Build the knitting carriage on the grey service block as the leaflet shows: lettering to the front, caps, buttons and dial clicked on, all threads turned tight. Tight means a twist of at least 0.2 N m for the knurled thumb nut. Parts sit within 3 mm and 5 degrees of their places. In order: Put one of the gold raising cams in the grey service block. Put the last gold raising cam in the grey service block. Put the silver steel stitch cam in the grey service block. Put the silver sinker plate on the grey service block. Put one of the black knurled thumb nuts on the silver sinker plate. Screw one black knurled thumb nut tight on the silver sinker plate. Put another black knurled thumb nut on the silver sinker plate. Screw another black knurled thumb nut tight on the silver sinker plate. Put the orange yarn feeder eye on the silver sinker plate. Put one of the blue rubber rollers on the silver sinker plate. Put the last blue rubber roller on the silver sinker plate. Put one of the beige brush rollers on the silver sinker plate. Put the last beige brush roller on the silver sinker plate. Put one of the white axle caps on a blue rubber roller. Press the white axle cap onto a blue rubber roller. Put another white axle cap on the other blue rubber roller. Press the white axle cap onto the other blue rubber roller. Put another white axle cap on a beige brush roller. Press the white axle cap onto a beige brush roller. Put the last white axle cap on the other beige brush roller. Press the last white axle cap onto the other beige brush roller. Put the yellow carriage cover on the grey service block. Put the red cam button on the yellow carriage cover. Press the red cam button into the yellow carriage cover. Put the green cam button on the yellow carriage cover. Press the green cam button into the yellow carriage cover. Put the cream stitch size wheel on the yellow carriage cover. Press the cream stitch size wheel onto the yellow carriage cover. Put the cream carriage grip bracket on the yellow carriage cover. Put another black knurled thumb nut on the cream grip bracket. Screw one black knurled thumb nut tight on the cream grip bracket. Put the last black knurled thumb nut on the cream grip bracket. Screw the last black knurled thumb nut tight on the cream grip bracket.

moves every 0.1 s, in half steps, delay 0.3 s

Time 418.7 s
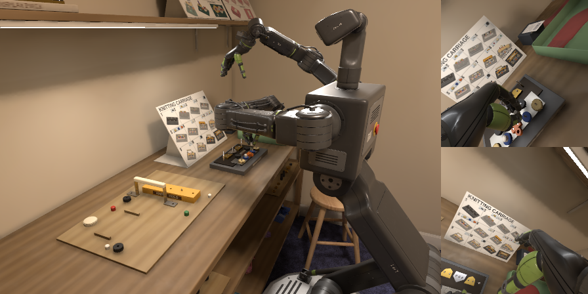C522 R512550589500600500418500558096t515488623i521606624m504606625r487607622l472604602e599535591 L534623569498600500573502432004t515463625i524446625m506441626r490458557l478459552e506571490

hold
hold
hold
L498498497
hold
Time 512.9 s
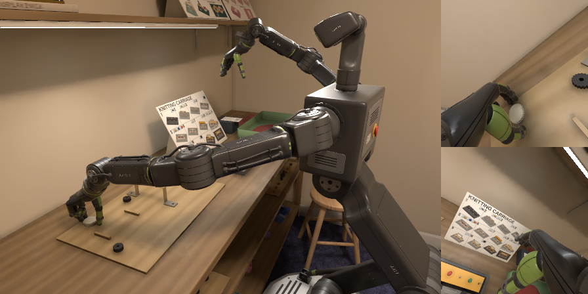C522 R511550589500600500418500558096t515488623i521606624m504606625r487607622l472604602e598536591 L395638444500600501592500460054t515488624i524419626m506419625r491460566l479461560e486576405

L504496503
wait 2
Lt500495500i500505500m500505500
hold
L504496500i500505500m500505500
Lt500496500i500505500m500505500
Lt500495500i500506500m500505500
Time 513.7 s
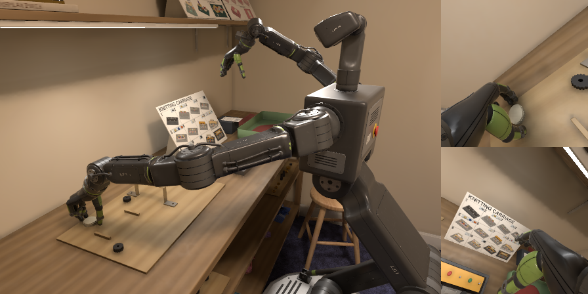C522 R511550589500600500418500558096t515488623i521606624m504606625r487607622l472604602e598536591 L396638444500600501592500460050t515486625i524421626m506421625r491460566l479461560e486576405

Li500506500m500505500
Lt500495500i500506500m500505500
Lt500500499i500506500m501500500
Lt500497499i500501499m500501499
Lt500491498i499503499m500503499r500500499l500500499
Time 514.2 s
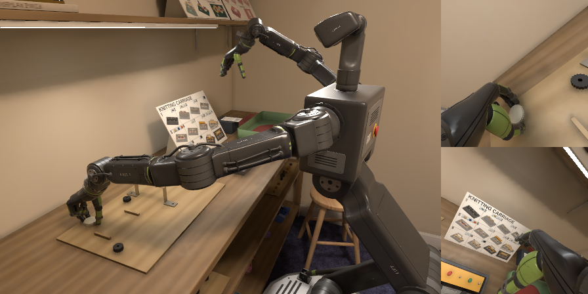C522 R511550589500600500418500558096t515488623i521606624m504606625r487607622l472604602e598536591 L396638444500600501592500460037t515481625i524429626m506427625r491460566l479461560e486576404

Lt501486498i499504499m500505499r500500497l500500497
Lt501488498m500505499l501500497
Li499505499r500500497
Lm500506498r499500497l501499498
Ll500500498
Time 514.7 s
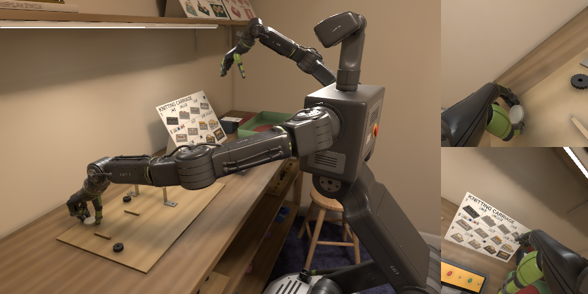C522 R511550589500600500418500558096t515488623i521606624m504606625r487607622l472604602e598536591 L396638444500600501592500460035t515479624i524431626m506428625r491460564l479461558e486576404

Lr500500497l500500498
Lr500499497l500500498
L503482501
L503448501r500499498l500499498
L504416503t501489498r500499498l500499498
L508404507i499506498
